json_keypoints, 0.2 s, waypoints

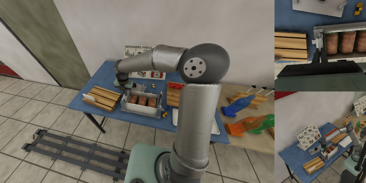R 392 339 941, 0 0 -100, -1 -100 0, 5. Base. Head 12 50. Camera 8 167 1449, 63 14 -76, 22 -98 0
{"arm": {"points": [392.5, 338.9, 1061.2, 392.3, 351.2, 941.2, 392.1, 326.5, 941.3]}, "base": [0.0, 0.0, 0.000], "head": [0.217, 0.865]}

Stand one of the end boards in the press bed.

{"arm": {"points": [392.4, 338.8, 1023.2, 392.3, 348.9, 903.2, 392.1, 328.8, 903.2]}, "base": [0.0, -0.1, 0.000], "head": [0.209, 0.865]}
